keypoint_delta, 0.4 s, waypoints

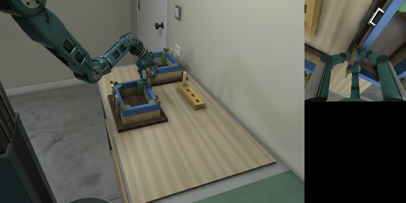R -30 571 1036, 8 100 5, -95 9 -31, 29, tips 0 -23 153, 19 11 152, -20 11 153. Base. Camera 709, -1 56 83, 100 2 0

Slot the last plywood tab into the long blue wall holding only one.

R503469500506499504497501502t500498500i502501500m498501500 B500500500
